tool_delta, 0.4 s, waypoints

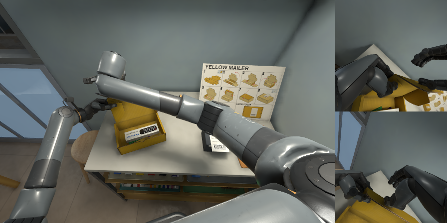R -224 441 503, -2 100 6, -32 -6 94, 38, tips 17 22 123, 26 77 125, 6 77 124, -15 77 121. L -257 517 481, 95 21 25, 31 -36 -88, 2, tips 20 -29 122, 23 -45 123, 6 -49 122, -13 -52 120. Base. Head -17 50. Camera 694, 0 77 64, 100 0 0

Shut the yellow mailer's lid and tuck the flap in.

R500485527507500499514t499486501i500500500r500500500 L490494503501499499498t500475491i499514492m500504498r500501499 B500500500 E500500
